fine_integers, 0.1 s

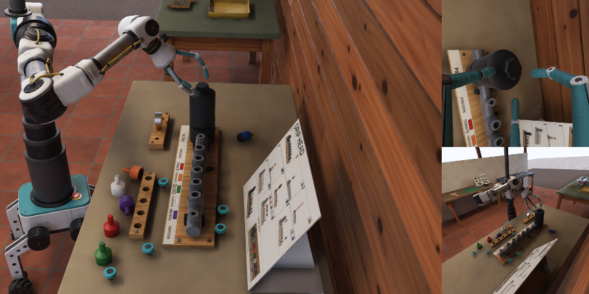R 544 -392 246, 68 1 -74, 45 -80 40, 69, tips 0 -46 199, 33 19 199, -33 19 199. Base. Camera 132 -1836 1024, 27 78 -56, 95 -31 2
54399,-39190,24614,25929,8700,10156,6890,0,-4644,19928,3318,1910,19940,-3293,1859,19937,0,0,0

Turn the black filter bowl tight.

55236,-38314,25317,24867,13948,6022,6330,0,-4292,19879,2718,1560,19840,-2693,1559,19837,11,-16,-1
